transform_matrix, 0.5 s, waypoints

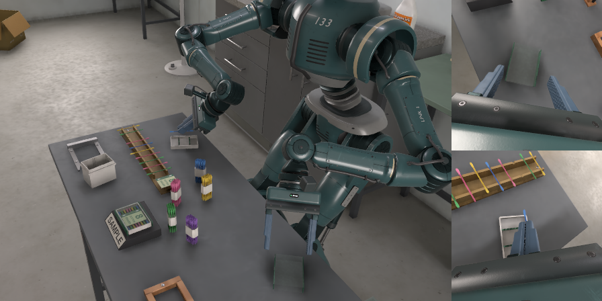R 462 -107 47, 47 -52 -71, -35 -85 39, 0. L 467 432 50, 39 50 -77, 81 -59 3, 78. Base. Camera 920 930 734, -42 -71 -56, -87 49 3
right matrix: 0.809 -0.351 0.471 0.462 -0.063 -0.849 -0.524 -0.107 0.584 0.394 -0.710 0.047; gripper: 0.000
left matrix: 0.441 0.806 0.395 0.467 0.629 -0.591 0.505 0.432 0.640 0.026 -0.768 0.050; gripper: 0.078
base: 0.000 0.000 0.000

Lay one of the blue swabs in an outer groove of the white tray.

right matrix: 0.812 -0.375 0.447 0.454 -0.078 -0.829 -0.553 -0.103 0.578 0.414 -0.703 0.030
left matrix: 0.441 0.806 0.395 0.468 0.629 -0.591 0.504 0.432 0.640 0.027 -0.768 0.050
